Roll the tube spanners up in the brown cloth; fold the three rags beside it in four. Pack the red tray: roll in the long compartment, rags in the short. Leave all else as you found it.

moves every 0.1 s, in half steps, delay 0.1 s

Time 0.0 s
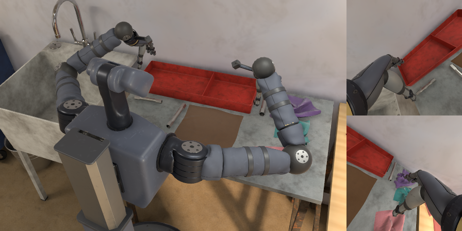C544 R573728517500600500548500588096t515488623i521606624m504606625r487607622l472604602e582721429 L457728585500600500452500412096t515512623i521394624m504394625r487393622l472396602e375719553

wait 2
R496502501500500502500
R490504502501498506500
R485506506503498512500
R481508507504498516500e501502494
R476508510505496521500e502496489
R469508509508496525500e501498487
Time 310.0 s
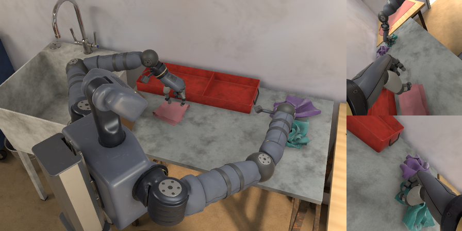C544 R597783521499600498535502594001t515535623i516557624m507543568r490541560l479540555e555728428 L488751537500600500405500533024t515481624i516426625m506456574r490460566l479461560e388715553

Rt500497501i499504501m500500502r500500502l500499502
Rm499501504r500498503l501498503
Rr500498503
Rt500501500i500501500m500500504r500500504l500500503
Rt501508498i501495499m500499501r499501501l500501501
Rt501514496i502489496m500500497r500501498l500501498
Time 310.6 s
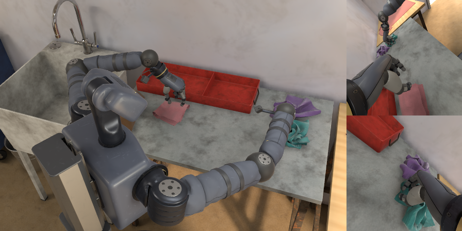C544 R597783521499600498535502594002t515534624i516558624m506544573r491539565l479538558e555728428 L488751537500600500405500533024t515481624i516426625m506456574r490460566l479461560e388715553

Rt501515495i502487495m500500497
Rt501513495i502488495m500500497r500500497
Rm500500497r500500497l501501498
Ri502487495l501501498
Rt501513495m500500497r500500497l501501498
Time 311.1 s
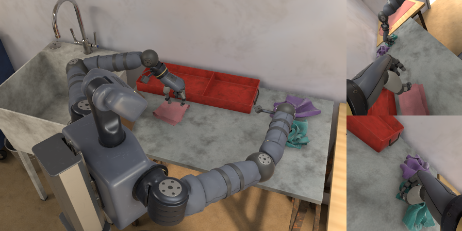C544 R597783521499600498535502594000t516540622i516555623m506544568r490540560l479540555e555728428 L488751537500600500405500533024t515481624i516426625m506456574r490460566l479461560e388715553

R500506500m500500497l500500498
Rm500500497r500501497l500500498
Rt502514495i503486495m500500497l500500498
Rl500501498
Rm500501498r499501499
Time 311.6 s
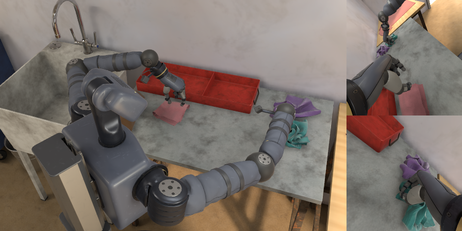C544 R597783521499600498535502594000t516540623i517554624m506544564r491541557l479540552e555728428 L488751537500600500405500533024t515481624i516426625m506456574r490460566l479461560e388715553

Rt501516494i501486494
Rr499501499l500501500
Rr500502499
Ri502485494
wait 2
R501500498
R499492496500502500500
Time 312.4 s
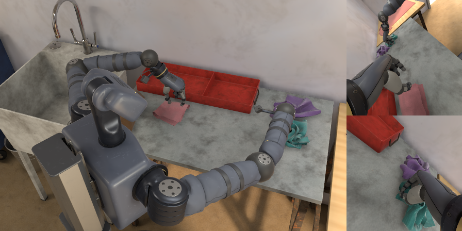C544 R596783521499600498535502594000t515540623i517554624m506545563r490543556l478542551e555728428 L488751537500600500405500533024t515481624i516426625m506456574r490460566l479461560e388715553

R499484496
R499476494t502517493
R497472495
R495474495
R497476495500498500500
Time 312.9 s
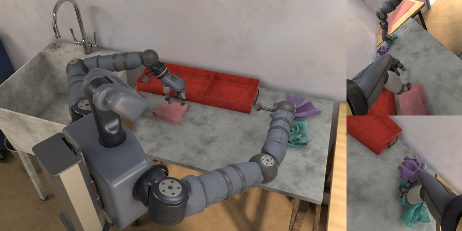C544 R596778520499600498536502593000t515540623i517554624m506545563r490543556l478542551e557726424 L488751537500600500405500533024t515481624i516426625m506456574r490460566l479461560e388715553

R496474493
R492472494500496500500
R492474494500496500500
R492478492500494500500
R492480492500494502500
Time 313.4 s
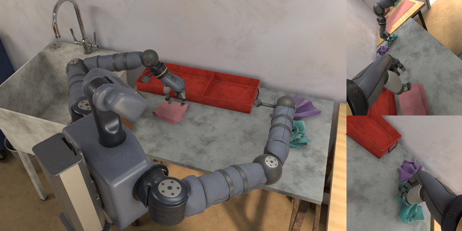C544 R594771518500600498533502594000t515540623i517554624m506545563r490543556l478542551e560723421 L488751537500600500405500533024t515481624i516426625m506456574r490460566l479461560e388715553

R494482493500494502500
R495484495
R497490497500498500500
hold
hold
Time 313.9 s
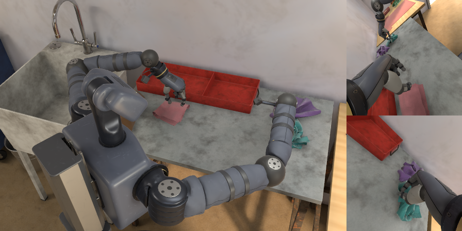C544 R593767517499600498529502596000t516540623i517554624m506545563r490543556l478542551e560722419 L488751537500600500405500533024t515481624i516426625m506456574r490460566l479461560e388715553

hold
R498488499500496500500
R495476497500494500500
R495468495500494500500
R495468495500492500500
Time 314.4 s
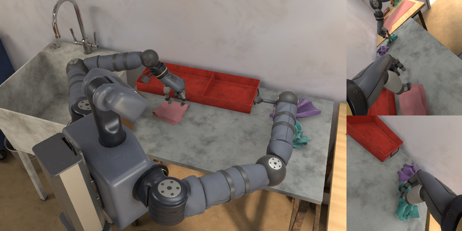C544 R592763516499600498526502597000t516540623i517554624m506545563r490543556l478542551e561720419 L488751537500600500405500533024t515481624i516426625m506456574r490460566l479461560e388715553

R495468495500492500500
R492466494500492500500e505480497
R490462494500490500500e505476495
R490460494500490500500
R488460495500490500500
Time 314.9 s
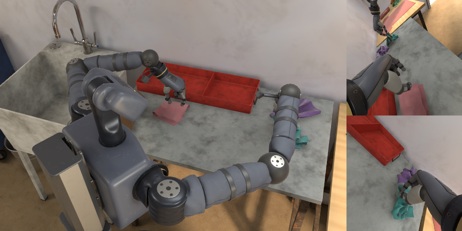C544 R590753515500600498517502599000t516540623i517554624m506545563r490543556l478542551e562716417 L488751537500600500405500533024t515481624i516426625m506456574r490460566l479461560e388715553

R486460495500490500500
R486458495498488500500
R486456495500488500500
R483456496500488500500
R480456495500488500500
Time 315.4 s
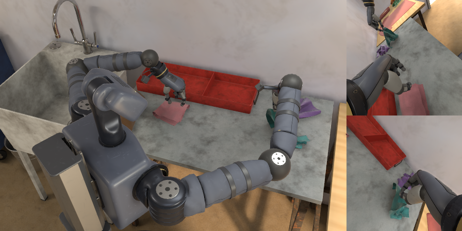C544 R586741513500600498506502600000t516540623i517554624m506545563r490543556l478542551e562711417 L488751537500600500405500533024t515481624i516426625m506456574r490460566l479461560e388715553

R477454497500486500500
R477454497500486500500
R475456498500486500500
R473460498498486500500
R471462499498488500500
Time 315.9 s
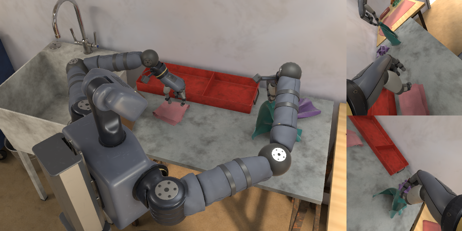C544 R579729513501600498493502600000t516540623i517554624m506545563r490543556l478542551e562706418 L488751537500600500405500533024t515481624i516426625m506456574r490460566l479461560e388715553

R471466499500488500500e498480499
R471472499500490500500
R469474499500490502500
R467478500500490502500
R465478500500490500500
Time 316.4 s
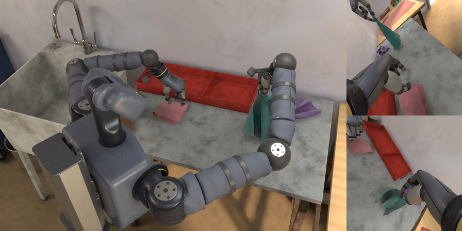C544 R571721513500600498483502599000t516540623i517554624m506545563r490543556l478542551e561702419 L488751537500600500405500533024t515481624i516426625m506456574r490460566l479461560e388715553

R463480501500492500500
R462482503500492500500
R462484503500492500500
R464488503500494500500
R466490504500494500500
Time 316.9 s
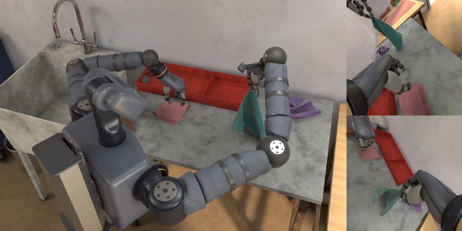C544 R560717514501600498476502597000t516540623i517554624m506545563r490543556l478542551e560700420 L488751537500600500405500533024t515481624i516426625m506456574r490460566l479461560e388715553

R466492504500494500500
R468492504500494500500
R472494503
R482496500500498502500
hold
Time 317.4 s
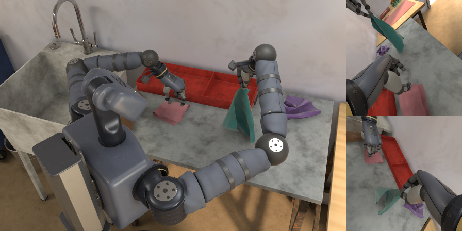C544 R553715515501600498472502596000t516540623i517554624m506545563r490543556l478542551e560700421 L488751537500600500405500533024t515481624i516426625m506456574r490460566l479461560e388715553

hold
hold
hold
R500500500
hold
